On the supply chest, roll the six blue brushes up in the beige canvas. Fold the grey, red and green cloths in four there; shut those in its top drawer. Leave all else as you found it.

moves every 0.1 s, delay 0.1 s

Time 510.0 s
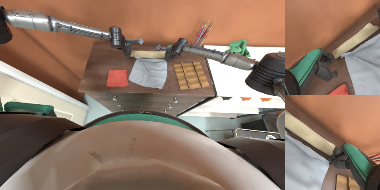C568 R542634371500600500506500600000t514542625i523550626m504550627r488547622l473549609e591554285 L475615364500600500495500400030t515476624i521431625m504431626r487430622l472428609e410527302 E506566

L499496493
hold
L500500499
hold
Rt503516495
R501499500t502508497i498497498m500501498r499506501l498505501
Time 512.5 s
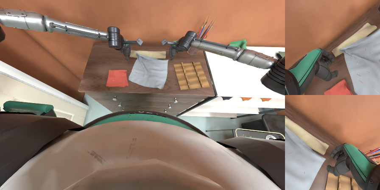C568 R547624369500600500506500600030t515524624i521569625m504569625r488570621l472572609e599549281 L475614362500600500495500400030t515476624i521431625m504431626r487430622l472428609e407526301 E506566

R502488483
R501488481
R501489478
R500490475
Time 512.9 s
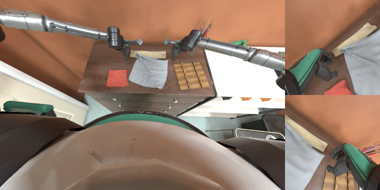C568 R548618362500600500506500600030t515524624i521569625m504569625r488570621l472572609e604546278 L475614362500600500495500400030t515476624i521431625m504431626r487430622l472428609e407526301 E506566

R499493474
R498494475
R498496479
R498498484
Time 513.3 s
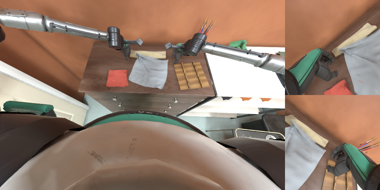C568 R548614350500600501506499600030t515524624i521569625m504569625r488570621l472572609e611545271 L475614362500600500494500400030t515476624i521431625m504431626r487430622l472428609e407526301 E506566

R499499491
hold
hold
hold
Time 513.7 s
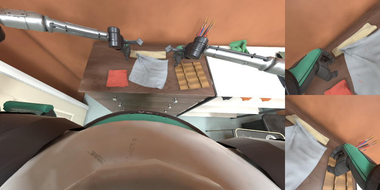C568 R548614347500600500506500600030t515524624i521569625m504569625r488570621l472572609e612545270 L475614362500600500495500400030t515476624i521431625m504431626r487430622l472428609e407526301 E506566

R493505499500503500500t500496500i500504500m500504500r500504500l500504500e494502507 L507504501500503500500t500503500i500496500m500496500r500496500l500496500
R487510498500506500500e490505511 L514509502500507500500
R484515497500508500500 L516514503500508500500t500503500
R484518498500509500500 L516517503501509500500e514506507
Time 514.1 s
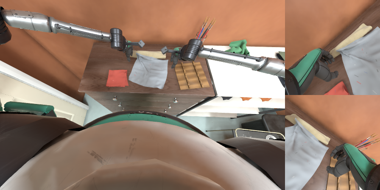C568 R544617346500600500512500599037t515521624i521573625m504573625r488573621l472575609e609546272 L479616362500600499488499401036t515479624i521427625m504427626r487427622l472425609e409527302 E506566

R487520498500510500500 L514519502501510500500
R490520498500509500500 L511519502500509499500
R494521498500508500500 L507520501500508499500
R497521499500506500500 L503520500500506500500
